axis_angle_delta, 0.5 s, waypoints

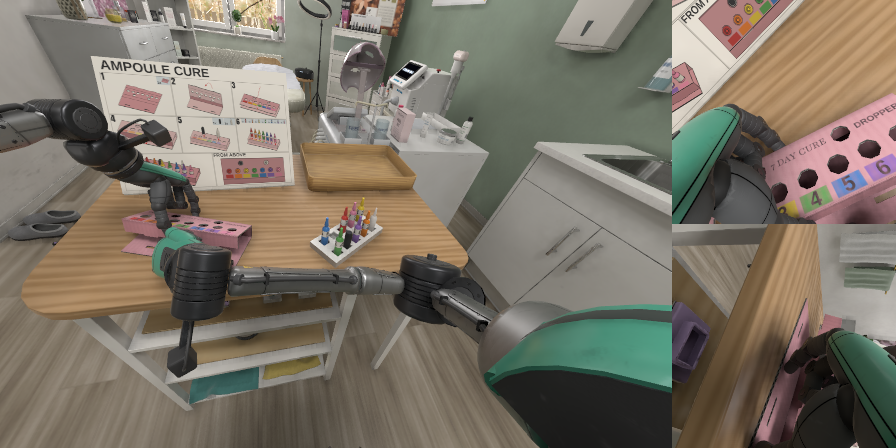R 540 -8 834, 60 -42 -68, 58 82 0, 47, tips 14 4 123, 15 89 124, 6 43 74, -10 40 66, -22 39 60. L 638 15 857, -34 -5 -94, -80 55 26, 47, tips 15 -2 125, 15 -83 125, 6 -45 63, -10 -43 56, -22 -42 51. Base. Head -30 28. Camera 186 -46 1199, 63 -44 -64, -48 -87 12

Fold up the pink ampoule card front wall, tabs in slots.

right position: 0.0 0.0 -1.2; rotation: -0.57 0.82 0.10 2.6; gripper: 4.8; thumb: 0.1 0.0 0.0; index: 0.8 0.2 0.1; middle: 0.0 0.0 0.0; ring: 0.0 0.0 0.0; little: 0.0 0.0 0.0
left position: -0.5 0.4 -0.4; rotation: -0.64 -0.77 0.00 5.1; gripper: 3.4; thumb: 0.0 -0.8 0.1; index: 0.0 1.1 -0.1; middle: 0.0 0.0 0.1; ring: 0.0 -0.1 0.0; little: 0.1 0.0 0.1
base: 0.0 0.0 0.0
